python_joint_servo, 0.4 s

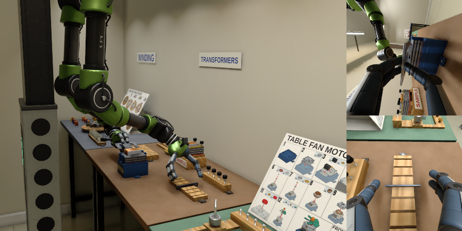R joints -23 -12 82 -58 -56 -150, 392 -268 883, -2 -70 -71, -99 -6 9, 104, tips 0 -62 146, 12 60 147, -12 60 146. L joints 32 -14 72 42 -93 -134, 264 111 930, 0 -100 5, 0 -5 -100, 0, tips 0 6 144, 12 -9 146, -12 -9 146. Torso joints 833. Base. Camera -216 -1375 1340, 44 88 -17, 90 -44 2
right.servo_j([-0.405, -0.211, 1.437, -1.012, -0.982, -2.624])
right.gripper.move(0.104)
right.move_thumb(0.000, -0.062, 0.146)
right.move_index(0.012, 0.060, 0.147)
right.move_middle(-0.012, 0.060, 0.146)
left.servo_j([0.566, -0.245, 1.263, 0.738, -1.617, -2.341])
left.gripper.move(0.000)
left.move_thumb(0.000, 0.006, 0.144)
left.move_index(0.012, -0.009, 0.146)
left.move_middle(-0.012, -0.009, 0.146)
torso.move(0.833)
base.move(0.000, 0.000, 0.000)

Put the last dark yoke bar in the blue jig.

right.servo_j([-0.404, -0.212, 1.412, -1.041, -0.954, -2.600])
right.move_thumb(0.000, -0.061, 0.146)
right.move_middle(-0.012, 0.060, 0.147)
left.servo_j([0.567, -0.245, 1.264, 0.737, -1.618, -2.341])
left.move_thumb(0.000, -0.020, 0.128)
left.move_index(0.012, 0.018, 0.131)
left.move_middle(-0.012, 0.018, 0.131)
